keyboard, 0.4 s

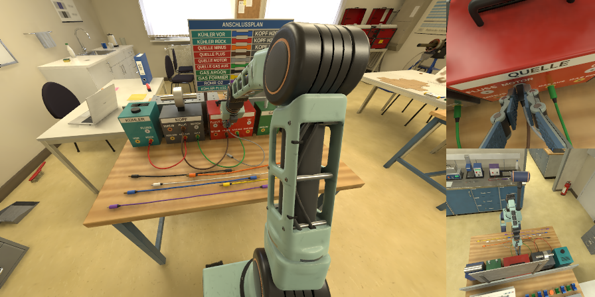R 23 428 686, -11 82 57, 98 -1 19, 13. Base. Head -9 41. Camera 546, 0 66 75, 100 0 0

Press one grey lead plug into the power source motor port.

> r2 s1 z15
